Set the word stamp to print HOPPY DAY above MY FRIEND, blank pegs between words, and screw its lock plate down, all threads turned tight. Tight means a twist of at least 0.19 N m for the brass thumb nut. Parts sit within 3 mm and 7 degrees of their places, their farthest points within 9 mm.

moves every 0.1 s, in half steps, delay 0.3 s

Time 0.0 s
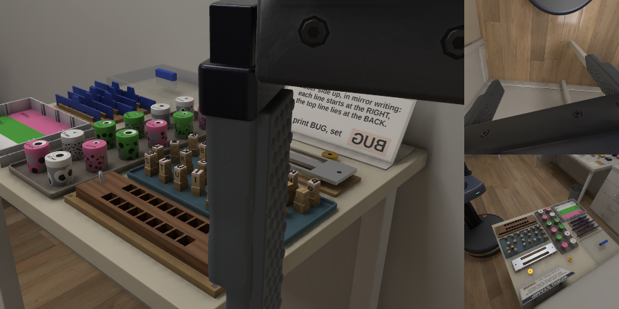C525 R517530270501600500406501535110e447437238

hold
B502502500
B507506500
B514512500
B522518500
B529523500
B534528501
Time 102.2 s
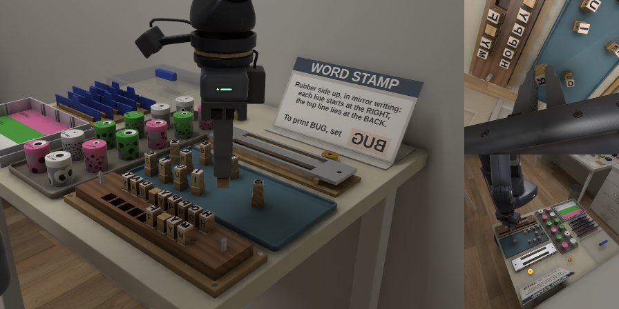C525 R496568380500600500505500600012e446445357

R464508488500538500500
R484506494500516500500
hold
R500500500501500502500
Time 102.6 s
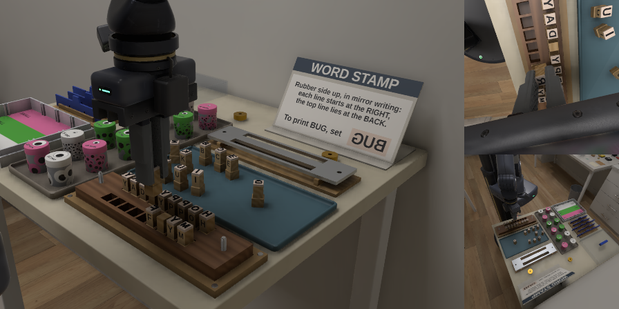C525 R478568375500600500562500578012e434440353

hold
hold
R500516500
R500530500
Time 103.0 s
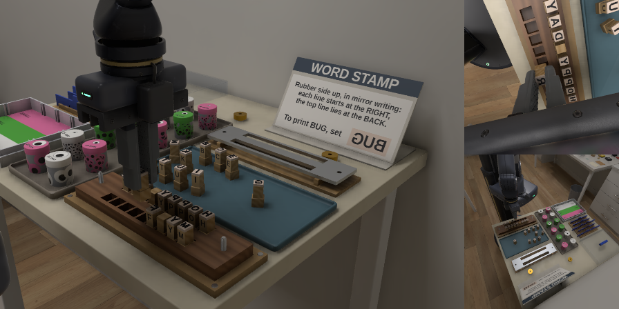C525 R476569374500600500568500574012e434440353

R502528499
R502520499
R500514500
R500510500
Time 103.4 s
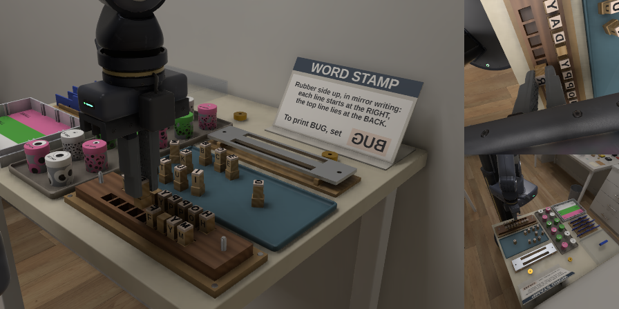C525 R476572374500600500568500574012e437441354

R500510500
R499512498
R499512498
R500512500
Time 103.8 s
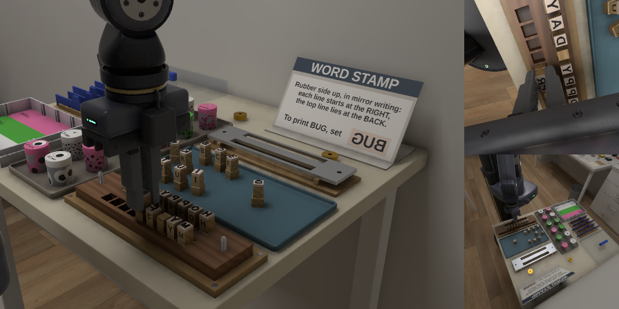C525 R476576374500600500567500574012e441443356

R500508500
hold
hold
R500500500500502500510
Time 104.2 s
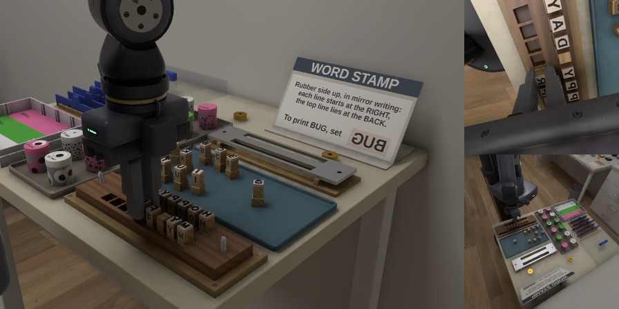C525 R476579374500600500567500574012e443444357

R500500500500502500507
hold
hold
R500488500
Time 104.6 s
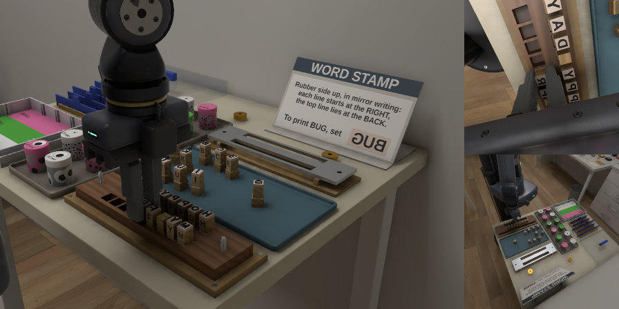C525 R476579374500600500568500573018e444444358

R500466500
R503458505499496498500
R509468514500494500500
R520482535500486500500
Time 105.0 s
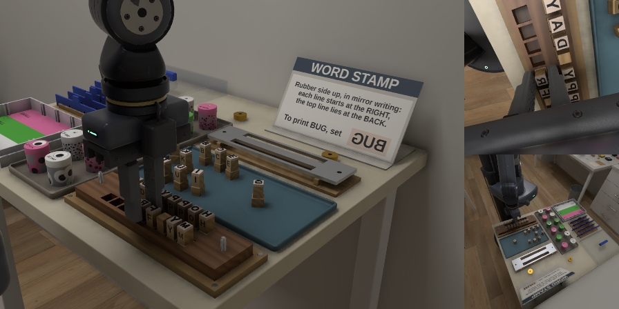C525 R476578374500600500568500573019e443444357

R537492562500474500500
R548500579500466500500
R549504583500466500500
R541508569500472500500
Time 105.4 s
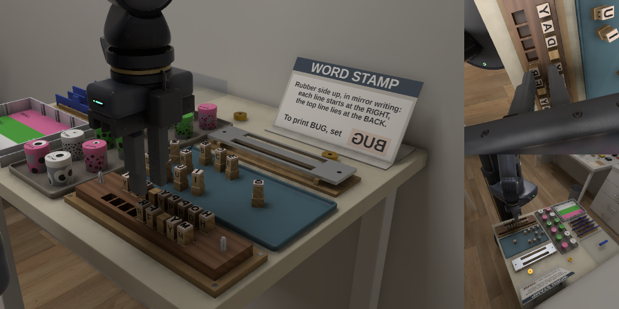C525 R478571378500600500564500577019e438442356

R527514545500482500500
R514512520502490499500
hold
R500500500
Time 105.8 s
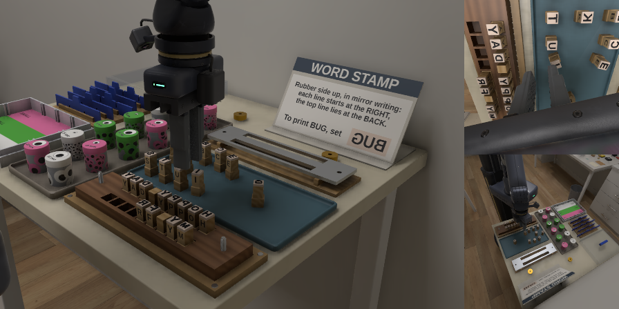C525 R488572395500600499543501590019e445447365

hold
hold
R499514498
R500528500
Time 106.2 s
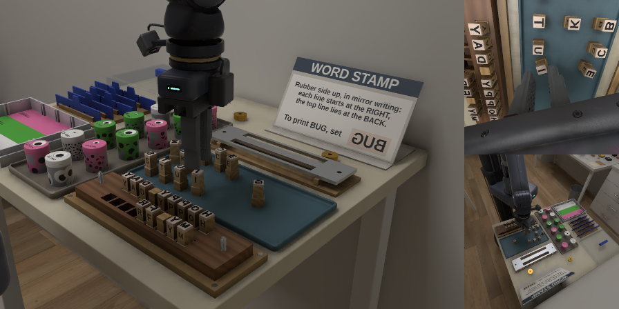C525 R490574397500600500539500592019e447448367

R500532500
R497526499
R497514499
R500504500
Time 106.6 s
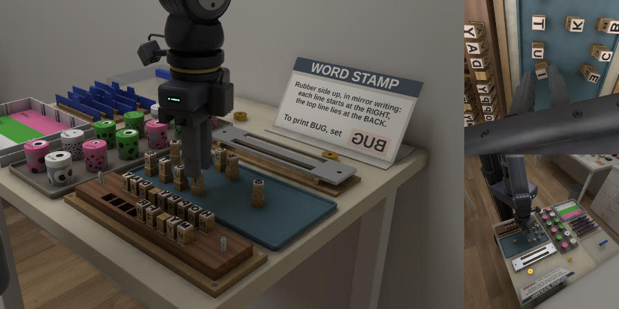C525 R490578397500600500539500592019e449450369

hold
hold
R499498498500500500490
hold
hold
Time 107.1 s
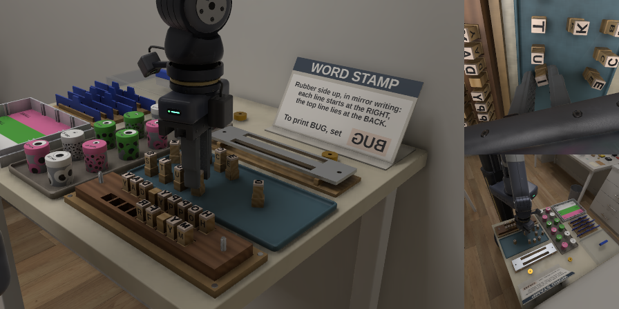C525 R490581398500600500539500592019e452451370

R500500500
R500494500
R500470500
R499444498
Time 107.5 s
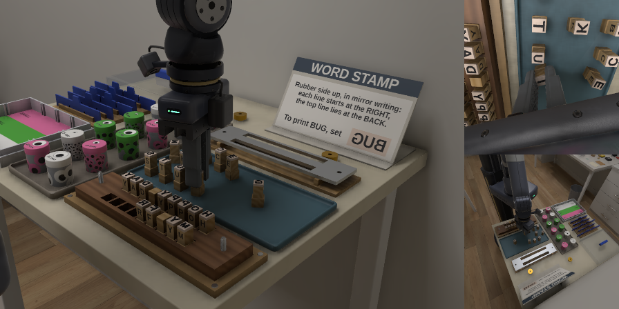C525 R490581397500600500539500592012e452451370

R491442491501504502500
R482454480501510502500
R465474457498520501500
R446490435498530501500
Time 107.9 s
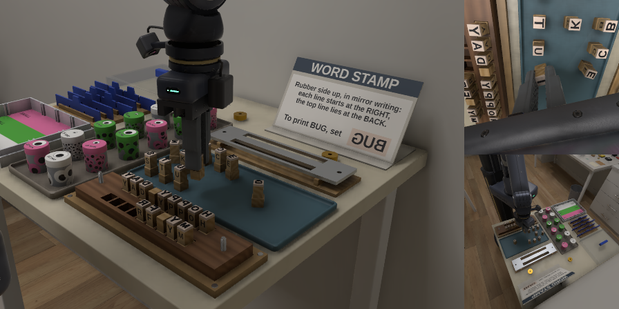C525 R490572397500600500540500592012e448448367

R437498426500534500500
R441502430500532500500
R459506449498524501500
R475508470498514501500
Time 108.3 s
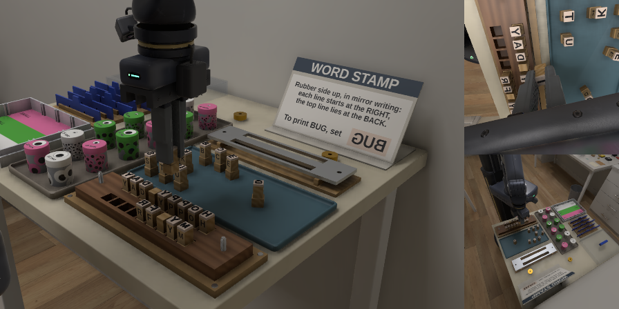C525 R481568387500600500555500583012e439443360

R491506489500506500500
R497502497500502500500
hold
hold
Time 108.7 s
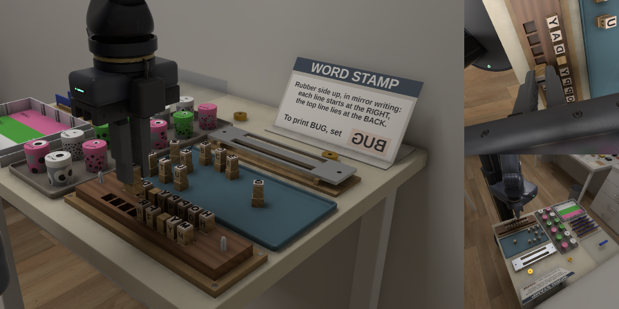C525 R472569377500600500567500574012e432440354

hold
hold
hold
R503500501
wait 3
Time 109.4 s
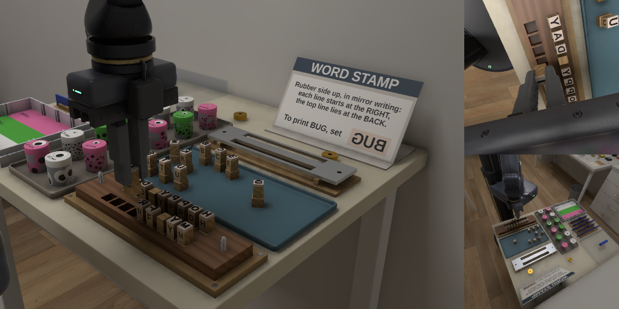C525 R472569377500600500568500574012e432440354

R500516500
R500530500
R500528500
R499520498
R499514498
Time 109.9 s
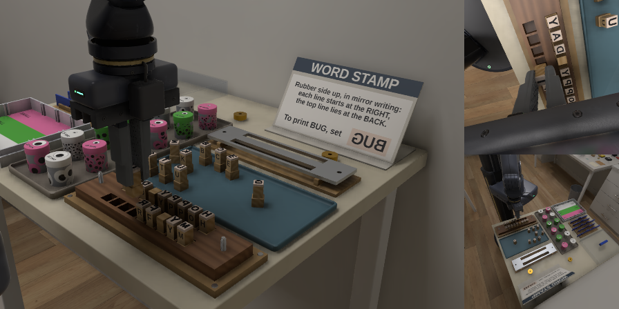C525 R473571377500600500568500574012e434440354

R500510500
R500510500
R500512500
R500514500
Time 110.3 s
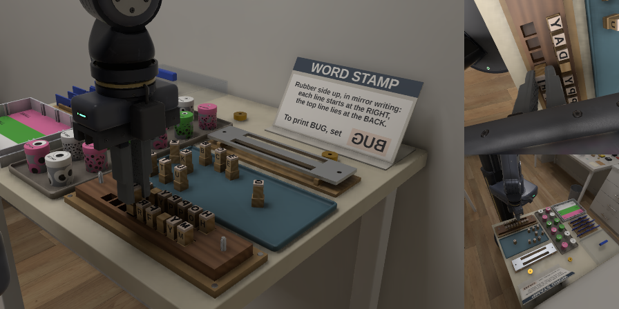C525 R473576377500600500568500574012e439442357

R500512500
R499508498
hold
hold
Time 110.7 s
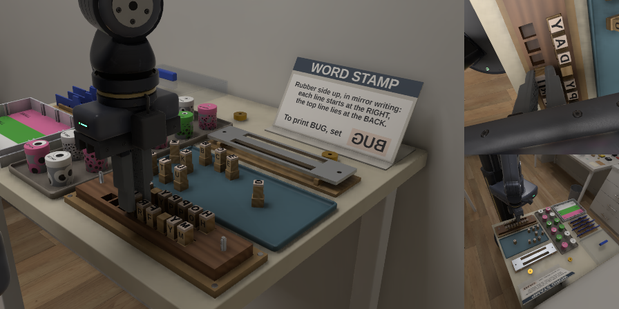C525 R473578377500600500568500574012e441443359

R500502500500500500510
R500502500500500500507
hold
hold
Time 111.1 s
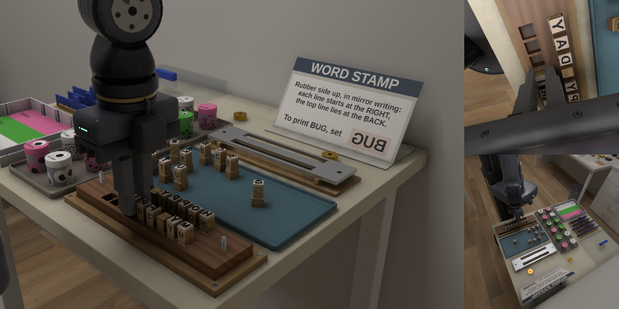C525 R473579377500600500568500574012e442444359

R499494498
R499476498
R503458501
R509460511500502500500
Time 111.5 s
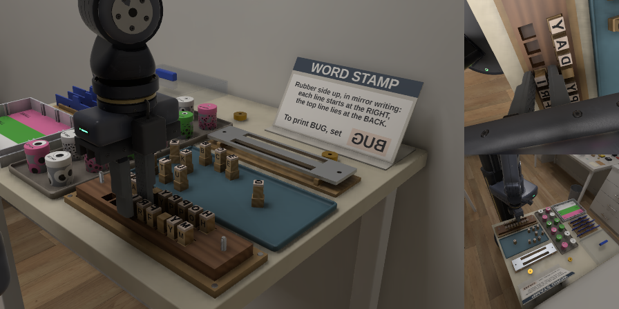C525 R473580377500600500568500574019e442444359

R520474524500506500500
R544488548498510501500
R564496572500516500500
R573500583500518500500
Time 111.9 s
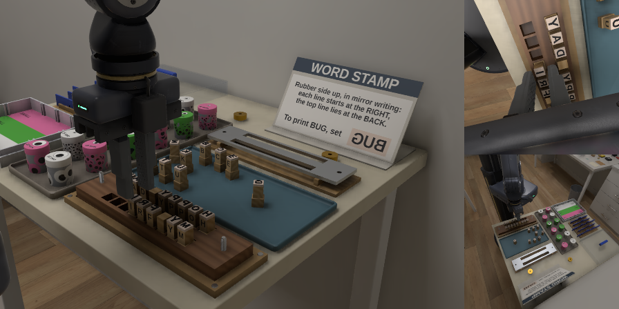C525 R473573378500600500568500573019e436441356

R574500585500518500500
R573502583500518500500
R568504576502518499500
R550510556502512499500
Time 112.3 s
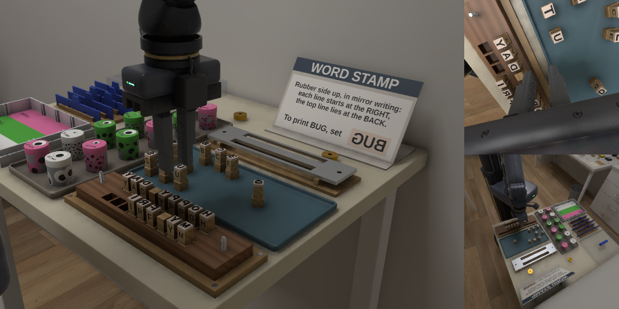C525 R486571392500600500576500565019e443445363

R528514531500506500500
R511510515
R502504504502502499500
hold
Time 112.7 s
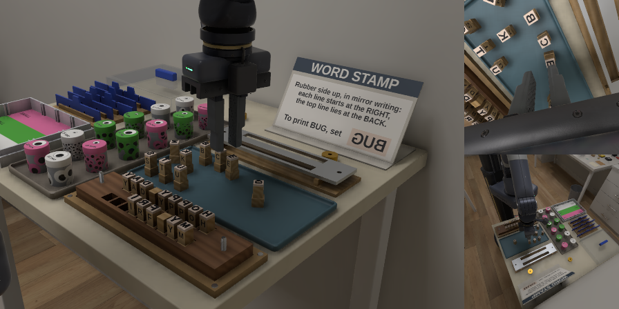C525 R500572408499600500583501556019e453453373

hold
hold
hold
R499498498
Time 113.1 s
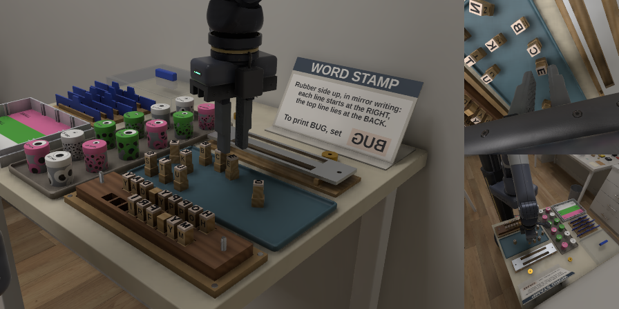C525 R502574410499600500584500554019e455455374

hold
R499498498
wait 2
R499514498
R499528498
R499532498
R499526498
R499516498
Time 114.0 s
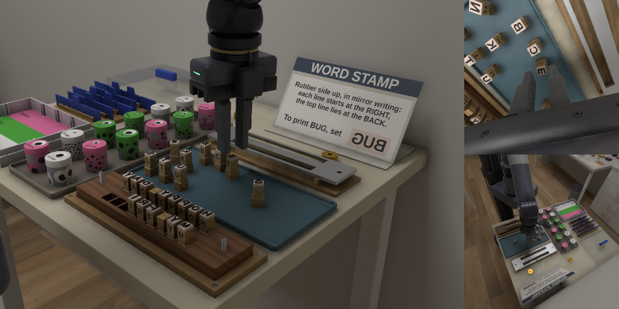C525 R502575410500600500584500554019e455455374

hold
hold
hold
R500498500500502500490
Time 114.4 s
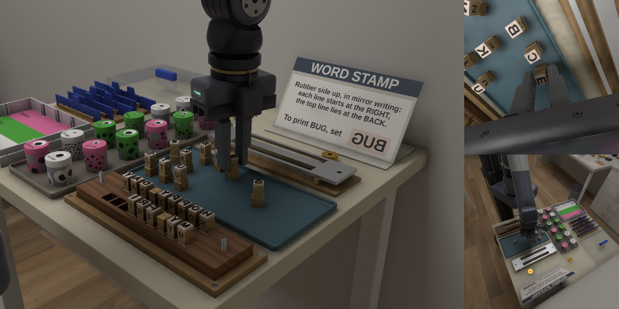C525 R502581410500600500584500554019e458458376

hold
hold
hold
R499484498
R499456498
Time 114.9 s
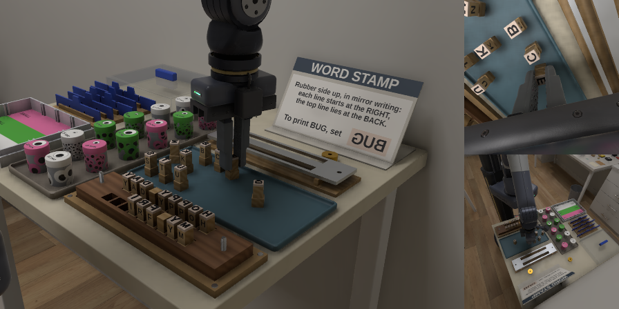C525 R502581410500600500584500554013e458458376

R497440497500492500500
R493444494500480500500
R485464487500458500500
R476484476500428500500
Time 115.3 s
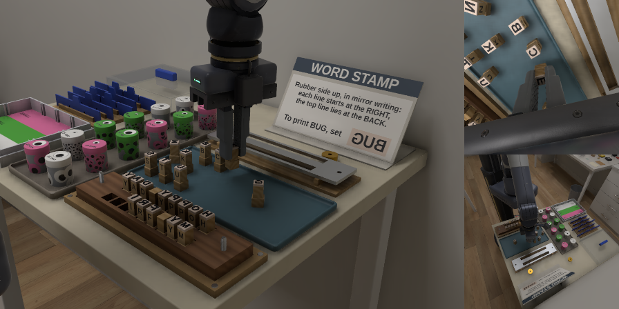C525 R502574410500600500584500554012e456456375

R469496470500406500500
R465498468500398500500
R464498466500396500500
R465498468501394502500
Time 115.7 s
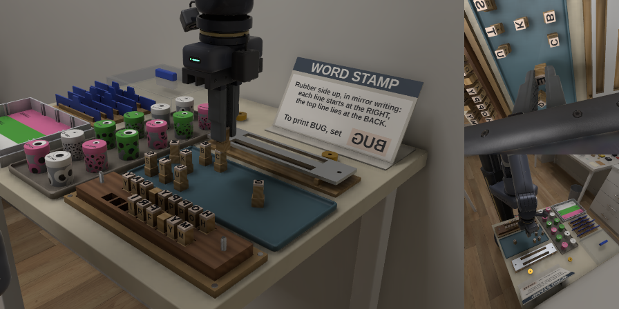C525 R498568406500600500555500584012e450450370

R465500468501394502500
R465500468500394500500
R465500468500394500500
R466498469500396500500
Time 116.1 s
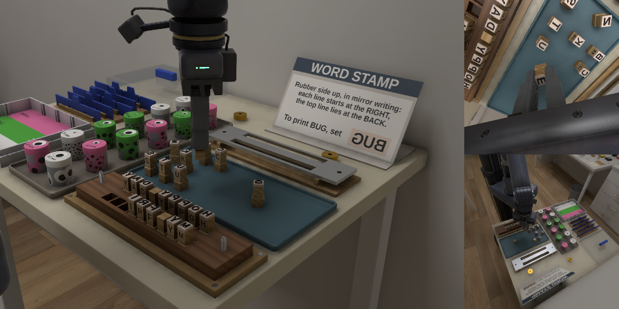C525 R490568399500600500478500597012e445447366

R463498468501394502500
R463500468501394502500
R465500468500394500500
R465500468500394500500
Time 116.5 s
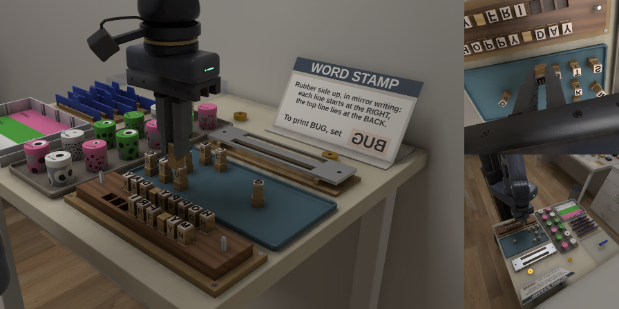C525 R482568392500600500415500552012e440444362

R465500468500396500500
R468500469500398500500
R472502473500416500500
R482508484501444502500
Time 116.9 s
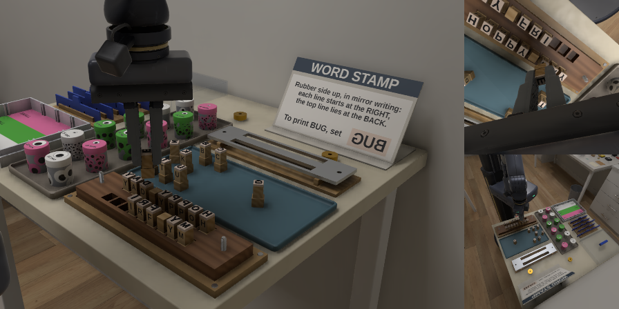C525 R474568385500600500403500474012e434441357

R490508492501470502500
R498504496500488500500
hold
R500500500
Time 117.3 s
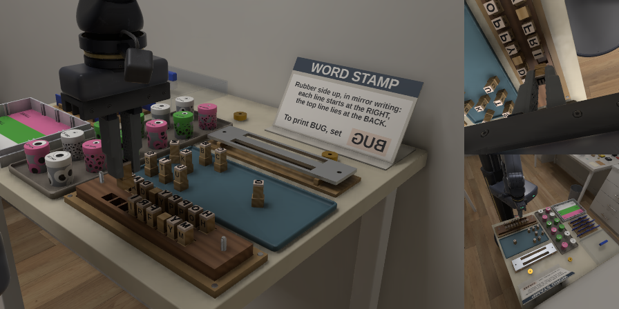C525 R469569380500600500430500428012e431440355

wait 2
R500514500
R500528500
R500528500
R500520500
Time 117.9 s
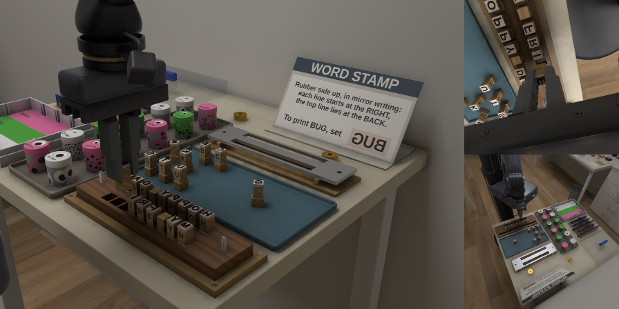C525 R469569380500600500432500426012e431440355

R500514500
R500510500
R500510500
R500512500
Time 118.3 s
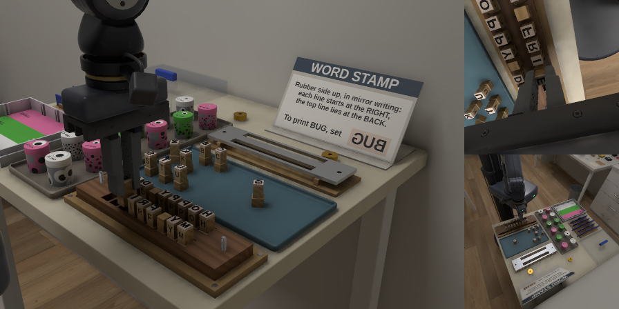C525 R469575380500600500432500426012e436442358

R500514500
R499514498
hold
R500502500
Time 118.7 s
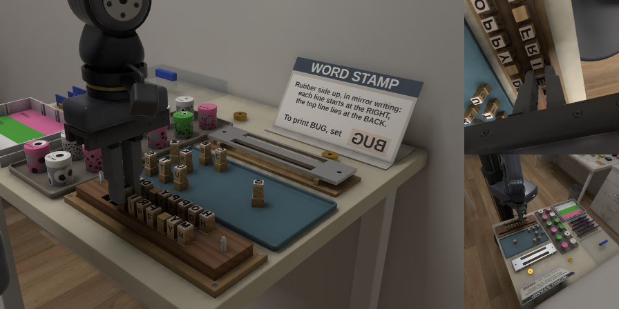C525 R469578380500600500432500426012e439443360

hold
hold
R500502500500500500510
R500502500500500500507
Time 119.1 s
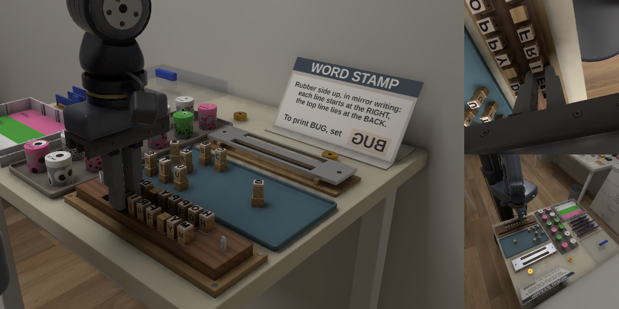C525 R469579380500600500432500426012e440444361

R500500500
hold
R500486500
R500464500
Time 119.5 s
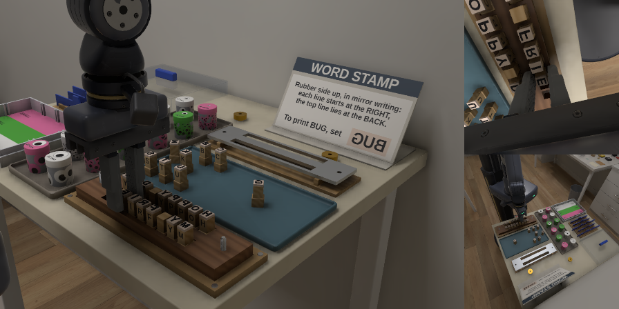C525 R469580380500600500432500426019e440444361

R502456508500504500500
R505466520500512500500
R512482545500528500500
R521494579500548500500
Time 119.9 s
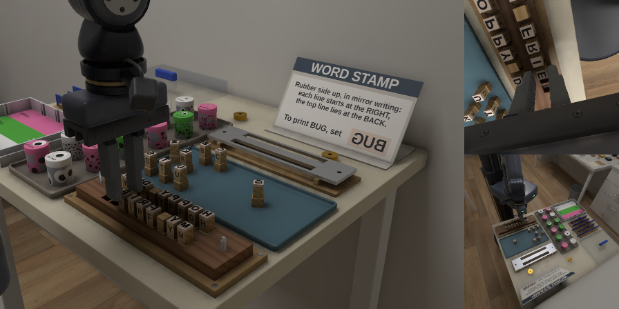C525 R469574381500600500432500427019e437442359

R525500601500560500500
R526500609500564500500
R525500607500564500500
R524502605500564500500
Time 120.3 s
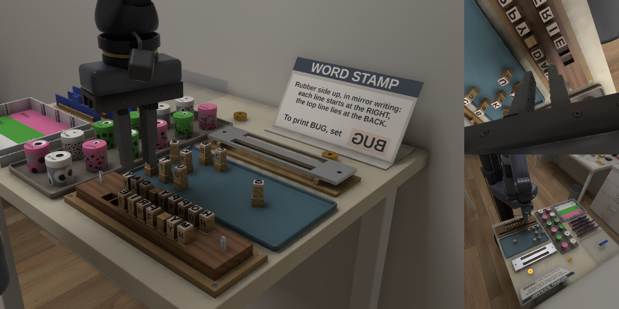C525 R473571394500600500415500448019e435442361

R521508587502554499500
R513514558502536499500
R507512530501520502500
hold
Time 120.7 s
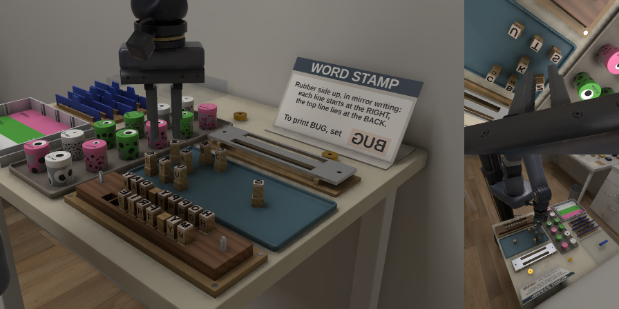C525 R478571417500600499400500493019e441448374

R500500500502500499500
hold
hold
R501516497
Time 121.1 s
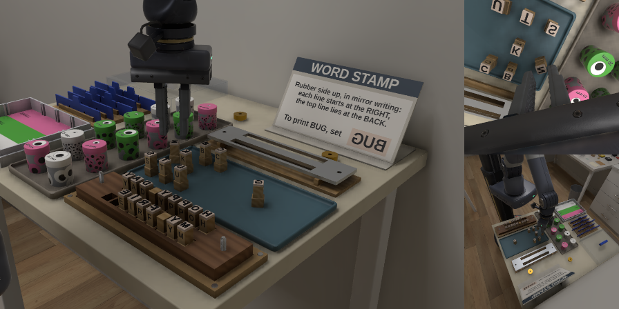C525 R479574423499600499400499506019e443452380

R501530497
R499532498
R499526498
R499516498
